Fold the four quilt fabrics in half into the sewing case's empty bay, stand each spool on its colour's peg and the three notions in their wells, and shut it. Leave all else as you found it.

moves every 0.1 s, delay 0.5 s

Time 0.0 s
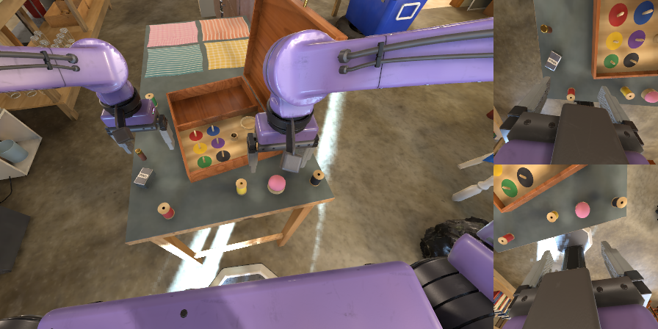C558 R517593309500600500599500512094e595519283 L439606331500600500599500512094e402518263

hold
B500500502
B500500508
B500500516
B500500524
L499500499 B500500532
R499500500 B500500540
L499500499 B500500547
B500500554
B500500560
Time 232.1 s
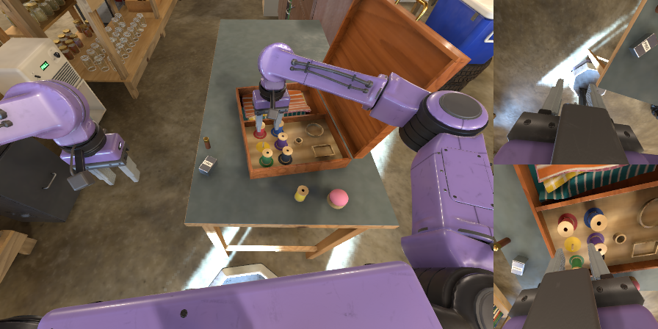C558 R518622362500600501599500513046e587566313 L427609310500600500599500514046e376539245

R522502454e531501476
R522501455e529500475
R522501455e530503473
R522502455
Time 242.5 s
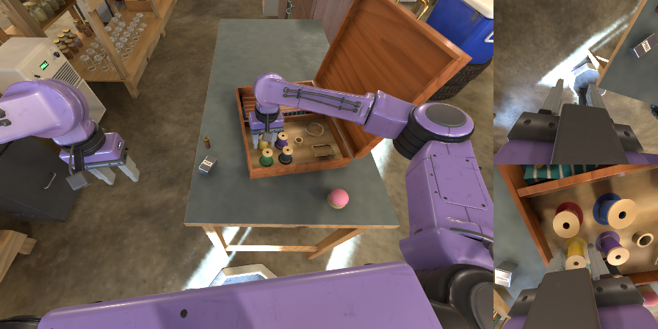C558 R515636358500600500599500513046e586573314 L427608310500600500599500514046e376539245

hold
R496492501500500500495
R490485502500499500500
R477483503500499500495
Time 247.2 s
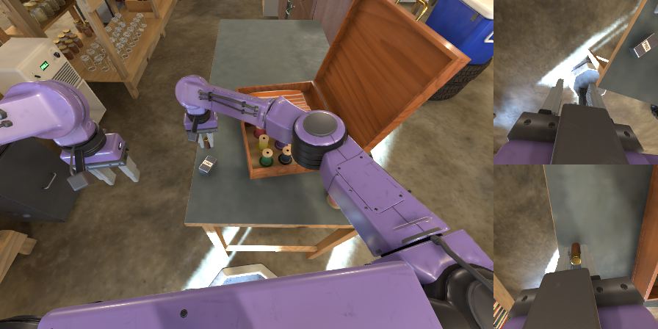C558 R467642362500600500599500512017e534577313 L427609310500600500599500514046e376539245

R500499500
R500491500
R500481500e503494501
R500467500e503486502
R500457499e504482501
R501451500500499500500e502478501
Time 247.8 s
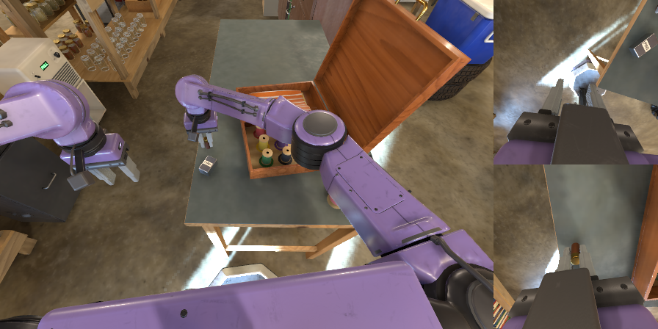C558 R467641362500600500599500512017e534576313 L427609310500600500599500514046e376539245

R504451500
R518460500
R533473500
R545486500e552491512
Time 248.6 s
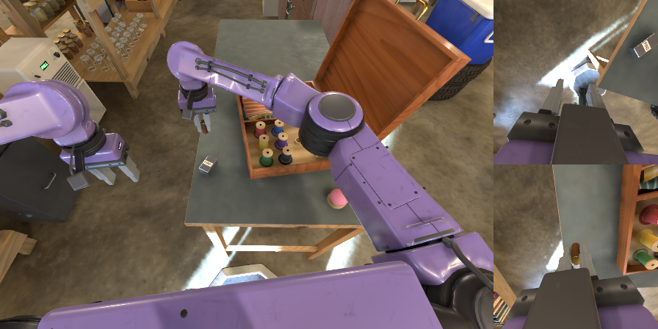C558 R469620362500600500599500513017e538567314 L427609310500600500599500514046e376539246

R553502500e549500498
R553501500e549503495
R553502501
R553501500
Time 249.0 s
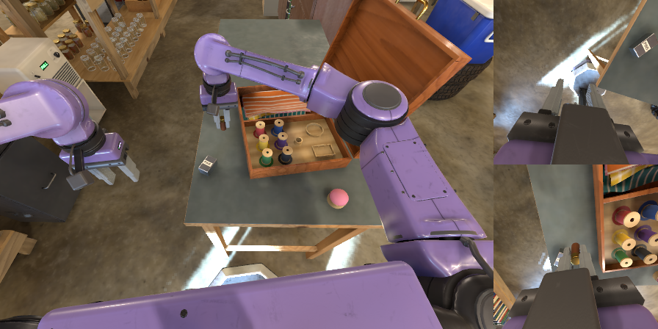C558 R485617362500600501599500513017e554564317 L427609310500600500599500514046e376539245

R553501501
R553501500e541502487
R553501500e540504485
R553501500e538505484
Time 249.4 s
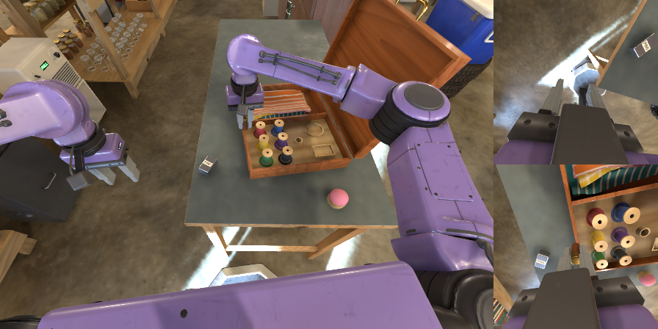C558 R502618362500600500599500513017e571565317 L427609310500600500599500514046e376539245

R552501501e537505482
R552501501e535505481
R551504501e532506481
R542514500
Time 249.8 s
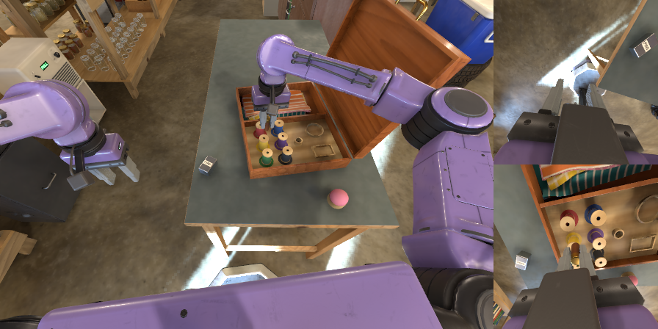C558 R519618362500600500599500513017e586565314 L427609310500600500599500514046e376539245

R531525500
R517529500
R508527500
R502518500
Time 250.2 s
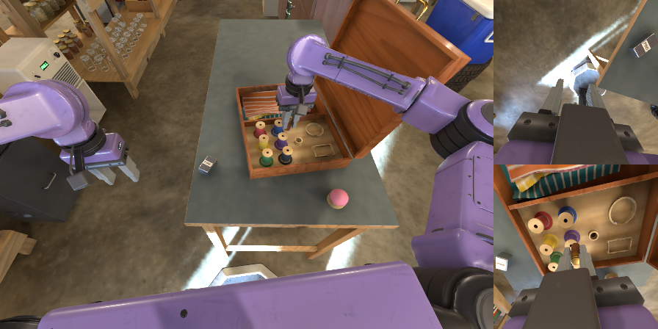C558 R536619362499600500599500513017e598567308 L427609310500600500599500514046e376539245

hold
R500503500
hold
hold
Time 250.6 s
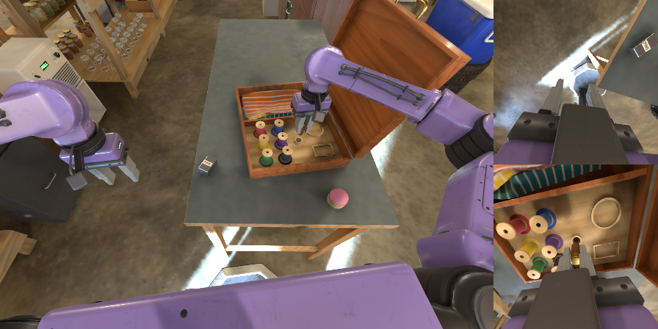C558 R546626362500600500599500513017e605569303 L427608310500600500599500514046e376539245

hold
hold
R500501499
R500503499
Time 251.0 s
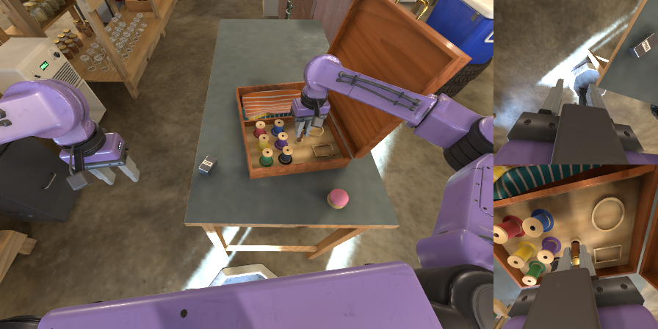C558 R546629362500600500599500513017e606571303 L427608310500600500599500514046e376539245

R500504498
R500505499
R500505499
R500506500
R500506500
R500506500
R500506500e500506499
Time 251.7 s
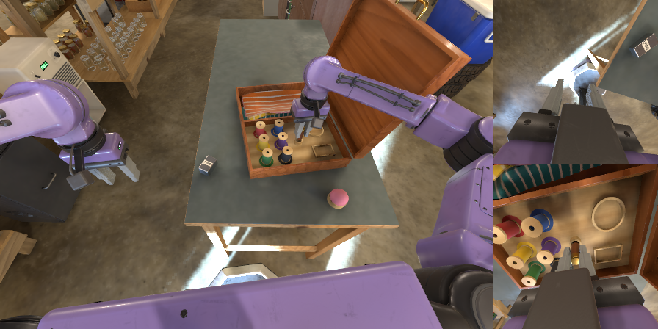C558 R546630362500600500599500513017e606571303 L427609310500600500599500514046e376539245

R500506500
R500506500
R500506500
R499506500
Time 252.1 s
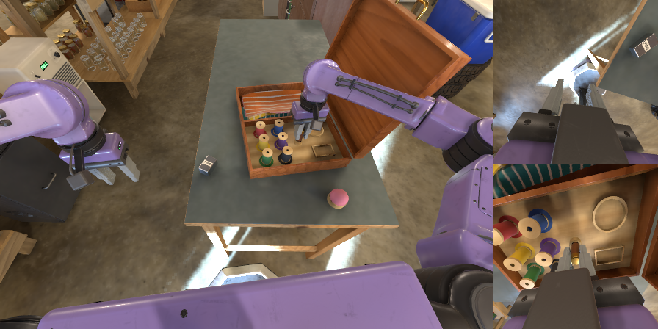C558 R546632362500600500599500513017e606572303 L427608310500600500599500514046e376539245

R500505500
R500504500
hold
hold
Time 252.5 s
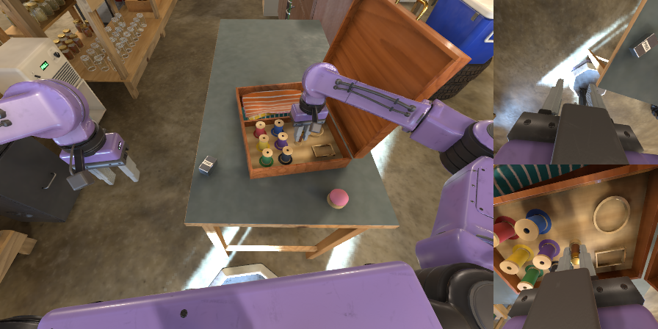C558 R546634362500600500599500513017e606573303 L427609310500600500599500514046e376539245

hold
hold
R500500499500500500517
hold
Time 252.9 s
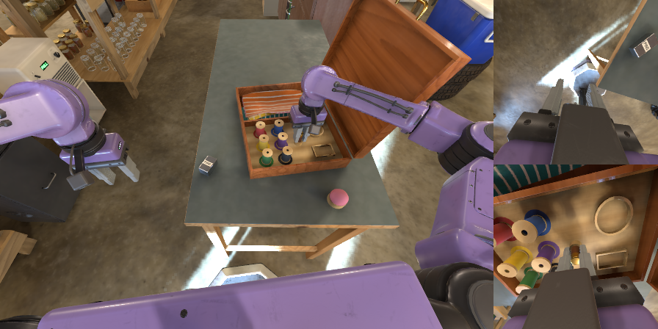C558 R546635362500600500599500513017e606574303 L427609310500600500599500514046e376539245

hold
R500500500
hold
hold
R500490500
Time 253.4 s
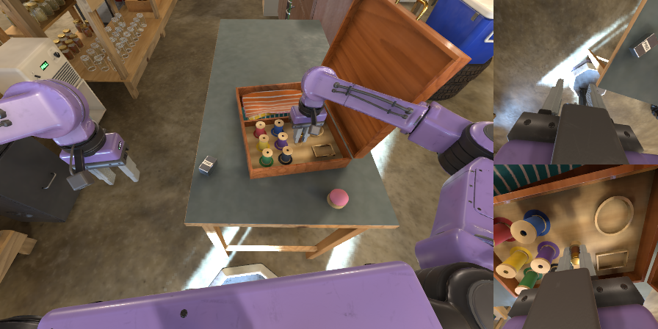C558 R546636362500600500599500513022e606574303 L427609310500600500599500514046e376539245

R500480500
R500472501
R500471501
R500479500
hold
R500496500
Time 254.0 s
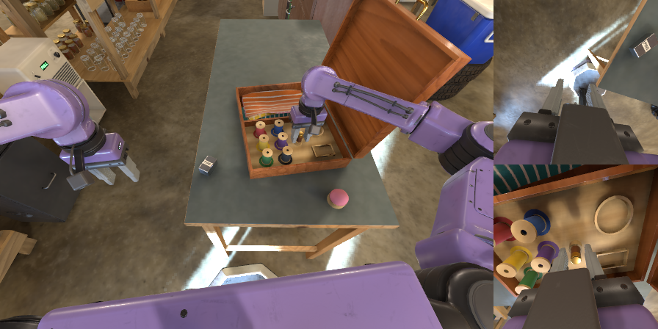C558 R546635362500600500599500513034e606574303 L427609310500600500599500514046e376539245

Re500502500
hold
hold
hold
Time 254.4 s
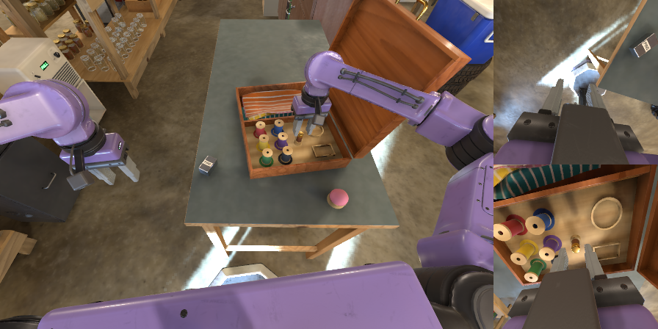C558 R546626362500600500599500513034e606570303 L427609310500600500599500514046e376539245

R496493500500500500518
R490486499500501500500
R478485496500502500500
R466489492500505500500e484495511
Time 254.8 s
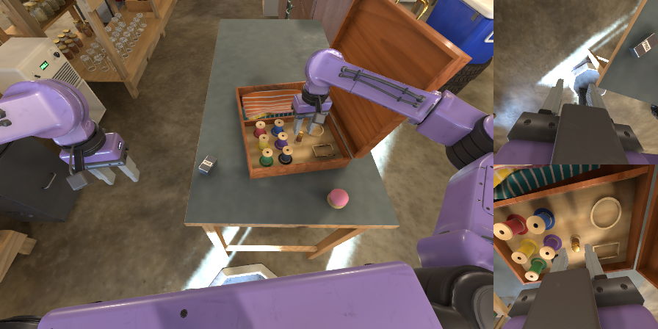C558 R546626362500600500599500513034e606570303 L427608310500600500599500514046e376539245

R457494489500508500500
R454498487500512500500
R453500486500514500500
R453501485500514500500e473495514
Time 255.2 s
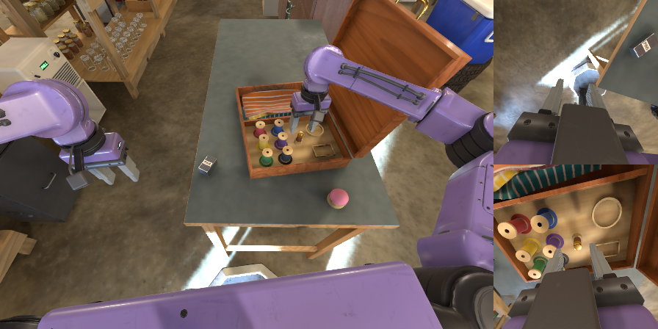C558 R544623362500600500599500513052e605569303 L427608310500600500599500514046e376539245

R453502485500513500500
R452502486500513500500
R453502486500512500500
R453502486500512500500e466493511
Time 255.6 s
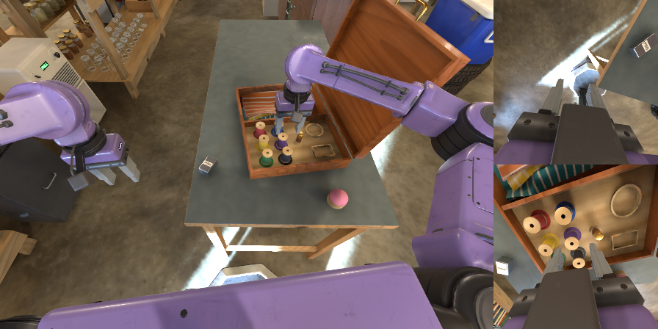C558 R531622359500600500600500503052e599567307 L427609310500600500599500514046e376539245

R453501486501512501500e466496510
R453501486501512501500e464497509
R453502485501512501500e462496508
R453503485500513500500e461496506
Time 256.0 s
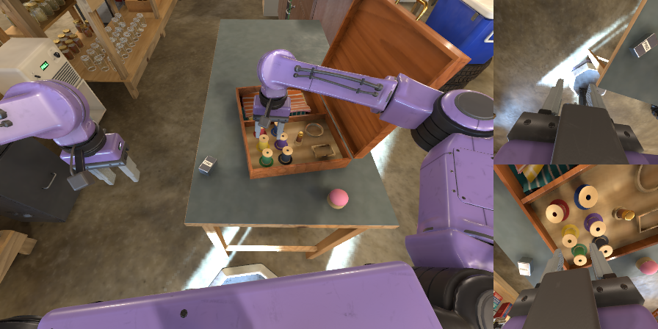C558 R516622354501600500599499488052e590565312 L427609310500600500599500514046e376539245

R453503485500514500500e461496504
R453504486500514500500e458498503
R453505486500513501500
R455509486500511501500
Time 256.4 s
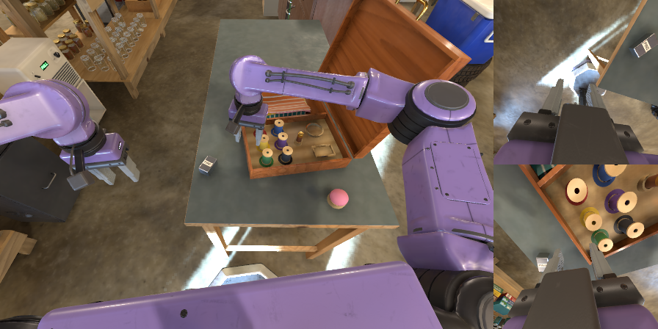C558 R500622350500600500597500475052e578563316 L427609310500600500599500514046e376539245

R460518487
R467526489e469514499
R476528492e478516499
R484524494e486515499
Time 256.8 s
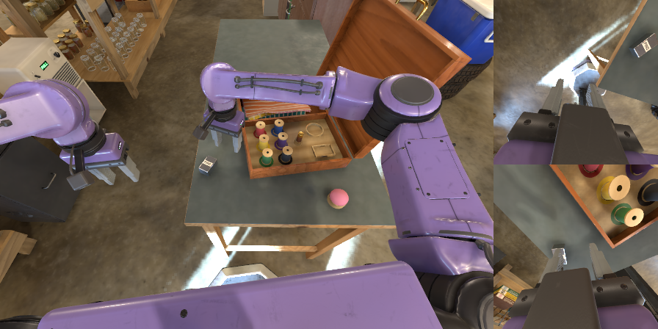C558 R487623346501600500593499462052e565561317 L427609310500600500599500514046e376539245

R492515497e492510500
hold
R499502500
hold
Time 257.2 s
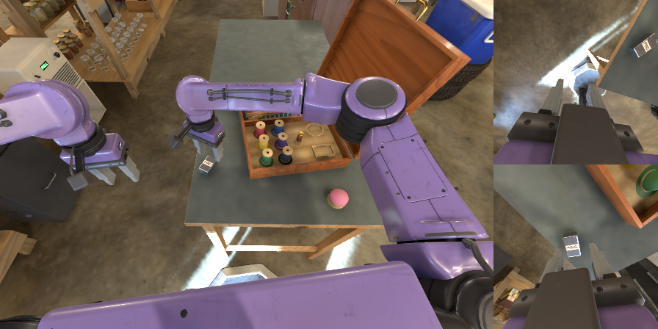C558 R472630341501600500588499453052e553562317 L427609310500600500599500514046e376539246

hold
hold
R500507499
R501515499
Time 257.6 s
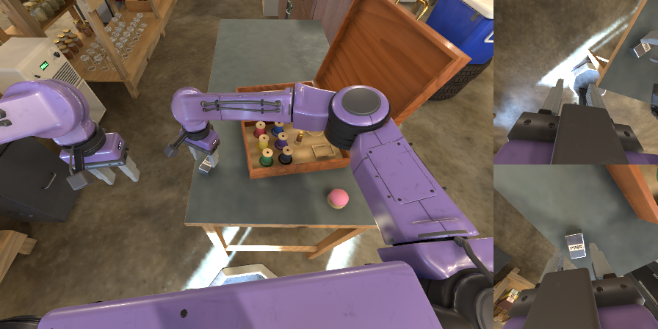C558 R469635340500600500588500453052e549567317 L427609310500600500599500514046e376539245

R501522499
R500522500500501500500
R500517500
hold
hold
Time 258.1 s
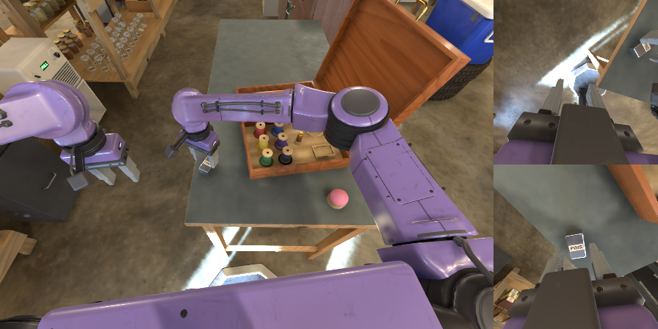C558 R469636340500600500588500453052e549567317 L427609310500600500599500514046e376539245

hold
hold
R500499499500499500495
hold
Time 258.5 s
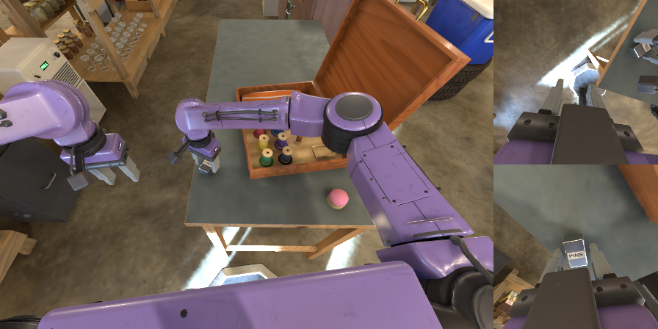C558 R469642340500600500588500453052e548570317 L427609310500600500599500514046e376539245

hold
R500500500500500500495
R500500500
R500500500500500500495
hold
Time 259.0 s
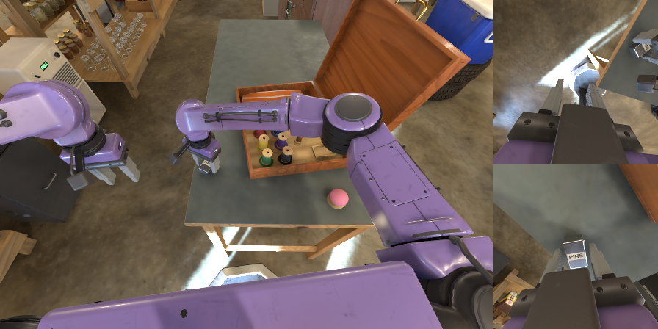C558 R469643340500600500588500453047e548570317 L427609310500600500599500514046e376539245

R500500500500500500495
hold
hold
R500491500e503499500
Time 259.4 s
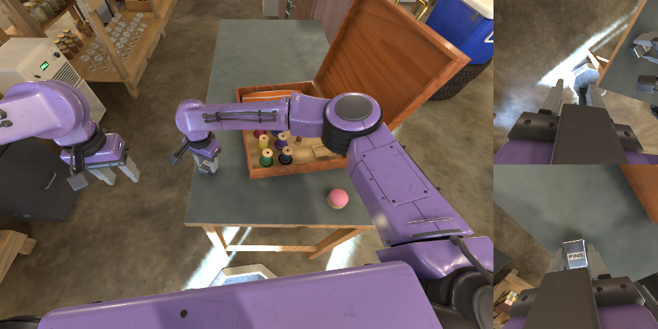C558 R469643340500600500588500453037e548570317 L427609310500600500599500514046e376539245

R500480500500500500495e503493500
R500466500e503486500
R501456500e504479499
R505452501
R512453502500502500500
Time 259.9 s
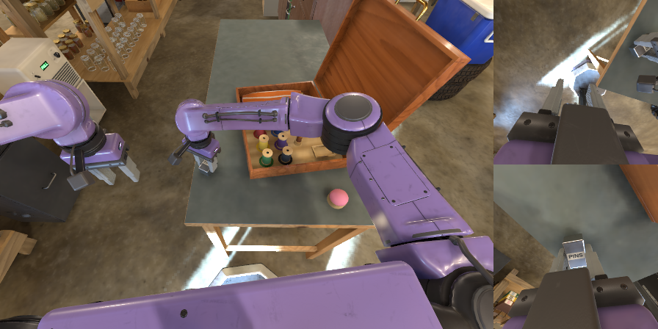C558 R469643340500600500588500453035e548570317 L427609310500600500599500514046e376539245

R523464503500506500500
R534477504500512500500e533483500
R544489506500516500500e542489500
R549495507499518500500e545493499
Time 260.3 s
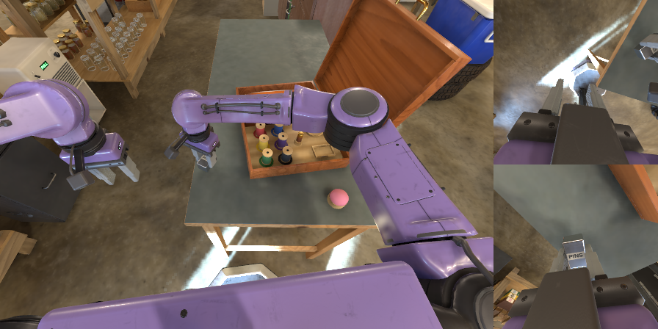C558 R469634340500600500588500453035e549566317 L427609310500600500599500514046e376539245

R552498507499518500500e548492496
R553500507499518500500e547494494
R553500507500518500500e545494492
R553500507500518499500e544497490
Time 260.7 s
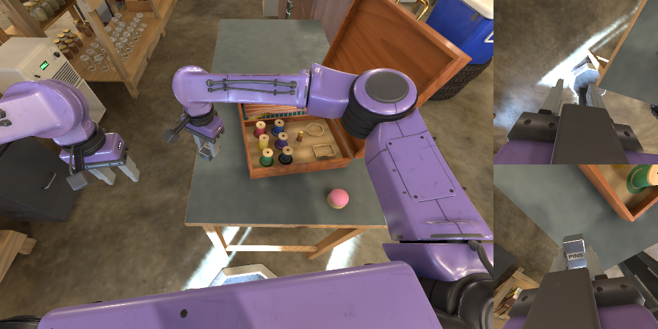C558 R475621341500600501586500449035e556558317 L427609310500600500599500514046e376539245

R553500507500518499500
R553500507500518499500
R553501507500518500500e541499484
R553500507500517500500e541501482
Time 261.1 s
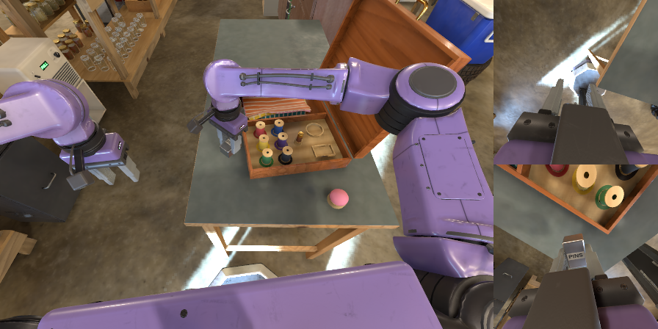C558 R491620343499600500574501433035e571556316 L427609310500600500599500514046e376539245

R553500507499517500500e539503481
R553500507499517500500e536502480
R553500507500518500500e535501478
R553500507500518499500e533503478
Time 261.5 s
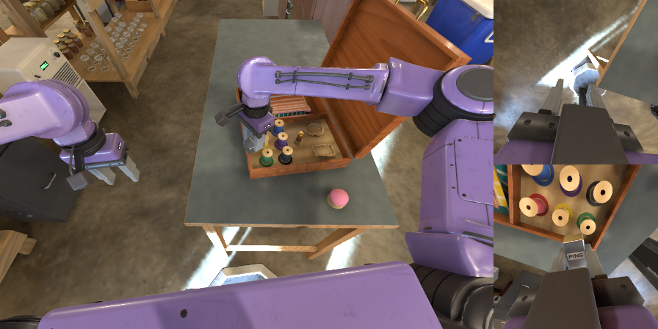C558 R508620345500600501559501419035e585554312 L427609310500600500599500514046e376539245

R553500507500518499500e532506477
R552500507500517499500
R544501506500514500500
R533500504500511500500
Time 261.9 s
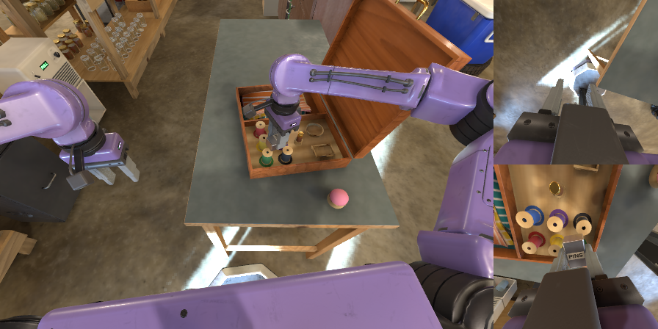C558 R525620347499600500542501409035e598555306 L427608310500600500599500514046e376539245

R520500502
hold
hold
hold
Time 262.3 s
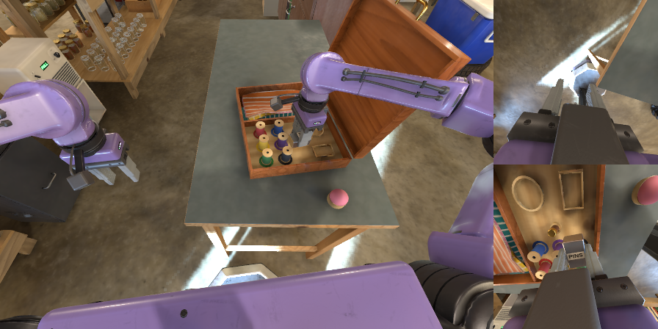C558 R543620350500600500523500403035e609556298 L427609310500600500599500514046e376539245

hold
R505501501
R512502501
R521504502
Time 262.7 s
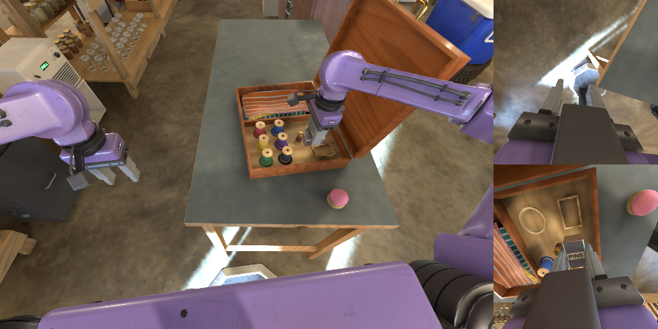C558 R551620351499600500513501401035e613557294 L427609310500600500599500514046e376539245

R527505503
R530508504499500499500
R529511504
R523518503e508512493
R515523502
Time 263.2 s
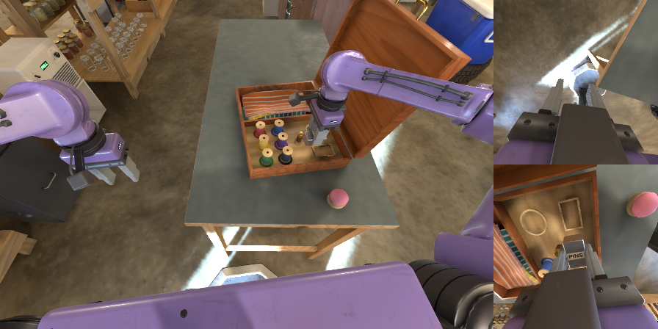C558 R553621351500600500513500401035e614557294 L427609310500600500599500514046e376539245

R508524501
R504519501
R501512500
hold
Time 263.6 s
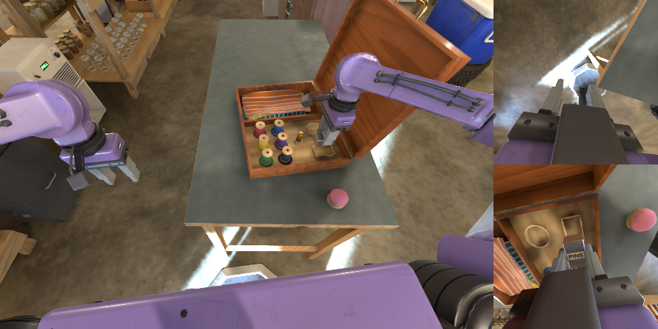C558 R561623352500600500513500401035e617559290 L427609310500600500599500514046e376539245

hold
hold
hold
R500501500
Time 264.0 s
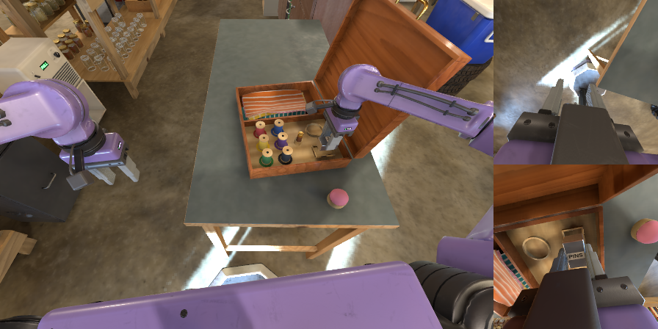C558 R566630353501600499513499401035e618562289 L427608310500600500599500514046e376539245

R499502500
R499503500
R498504500
R499505500
R499506500
R500506500
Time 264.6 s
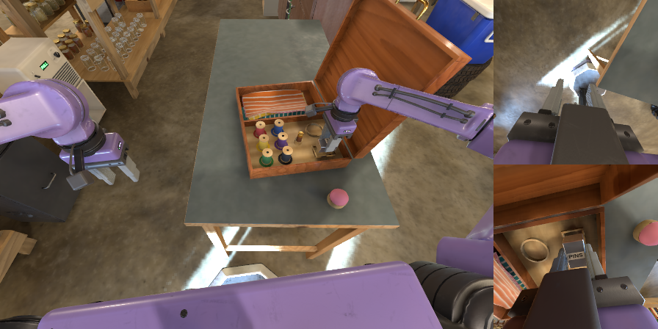C558 R566631353500600500513500401035e618563289 L427608310500600500599500514046e376539245

R500506500
R500506500
R500506500
R500506500
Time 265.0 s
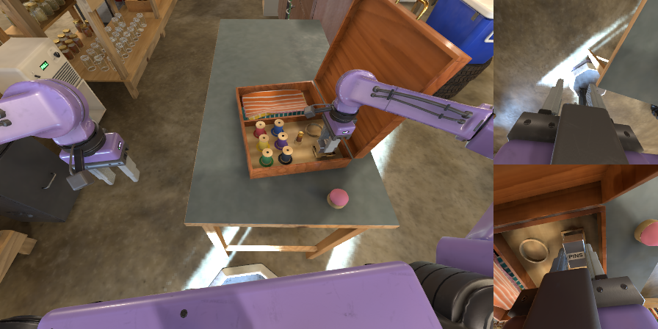C558 R565633353501600500513500401035e618563290 L427608310500600500599500514046e376539245

R500506500
R500505500
hold
R500502500
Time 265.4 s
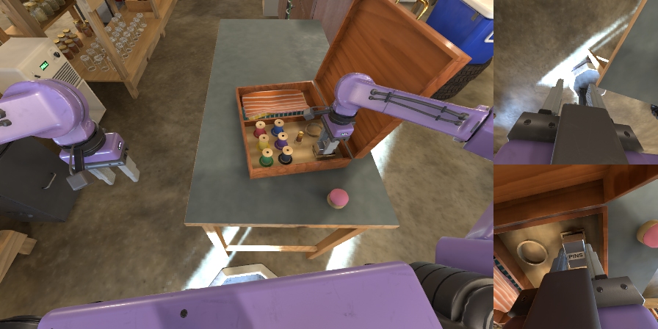C558 R565635353500600500513499401035e618564290 L427608310500600500599500514046e376539245

hold
hold
R500501500500500500512
hold
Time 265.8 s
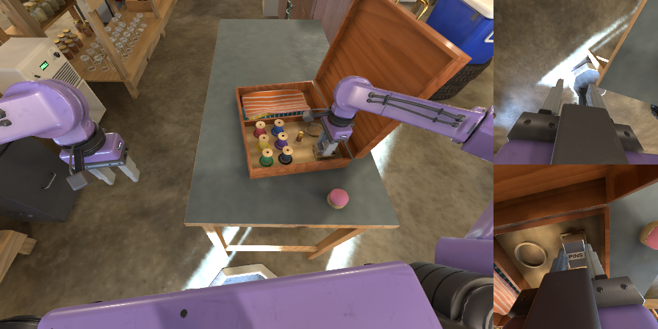C558 R565637353501600500513500401035e618564290 L427608310500600500599500514046e376539245

hold
hold
hold
hold
R500492500
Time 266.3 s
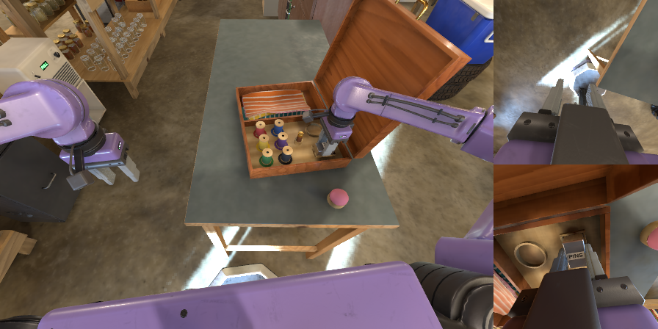C558 R565637353500600500513500401037e618564291 L427608310500600500599500514046e376539245

R500485500
R500478500
R500477499
R500483499
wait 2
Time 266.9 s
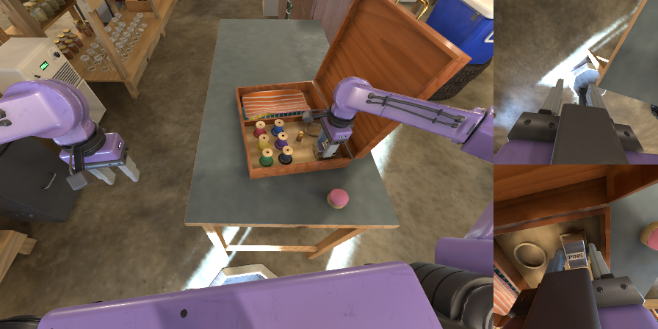C558 R565637353500600500513500401047e618564290 L427608310500600500599500514046e376539245

hold
hold
R499494497500500500523
R499488492e505501494
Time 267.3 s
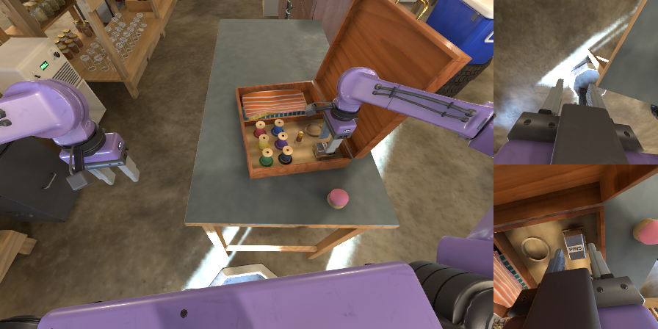C558 R565630353500600500513500401047e618562289 L427608310500600500599500514046e376539245

R500487481500498500500
R502490470500495500500
R504495462500491500500
R505499459500488500500
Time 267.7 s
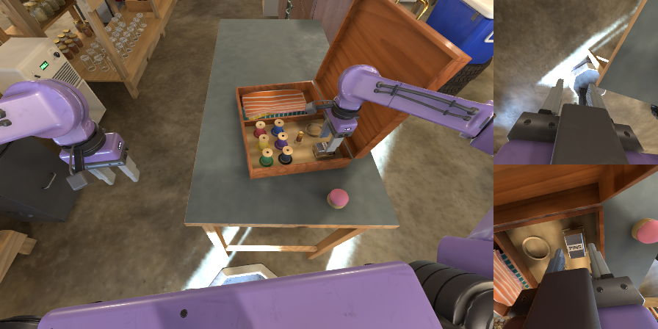C558 R565629353500600500513500401052e618561289 L427608310500600500599500514046e376539245

R505502458500487500500
R505503459500487500500
R505503458499488500500
R504503458499488500500
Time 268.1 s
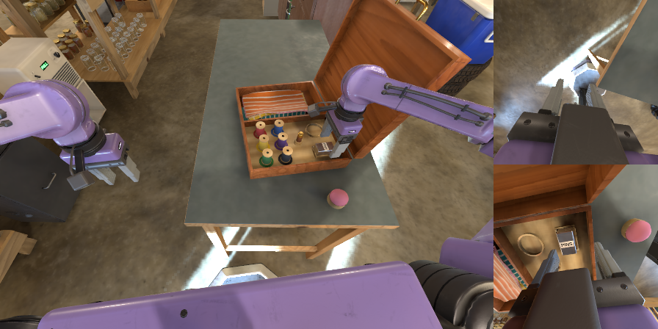C558 R565626346500600500516500401070e621562286 L427609310500600500599500514046e376539245

R505503458499487500500
R504505459499487500500
R504509461499489500500
R503514465499492500500
